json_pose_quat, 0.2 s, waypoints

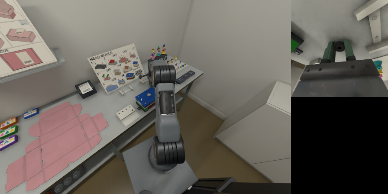R 576 -218 19, 0 0 -100, 99 -16 0, 28. Base. Head -27 49. Camera 9 131 611, 58 -30 -76, -45 -89 0
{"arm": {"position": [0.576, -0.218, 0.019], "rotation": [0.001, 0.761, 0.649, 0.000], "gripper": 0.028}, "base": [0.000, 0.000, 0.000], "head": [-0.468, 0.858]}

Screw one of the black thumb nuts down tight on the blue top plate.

{"arm": {"position": [0.574, -0.217, 0.035], "gripper": 0.001}}
